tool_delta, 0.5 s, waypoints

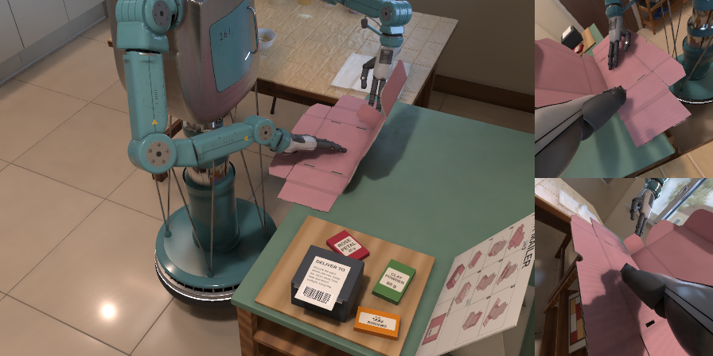R 87 1012 1187, 18 98 5, 94 -19 29, 43, tips 57 92 69, 27 143 97, 4 155 100. L 312 909 1427, 10 94 33, 26 -35 90, 45, tips 56 -92 68, 28 -148 92, 4 -156 99. Base. Camera 1780, -2 66 75, 100 2 0

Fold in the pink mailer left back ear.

R498494507506500501484t499500500i500498502m500488512 L515444490500501501500t500500500i500501501m501497496 B500500500
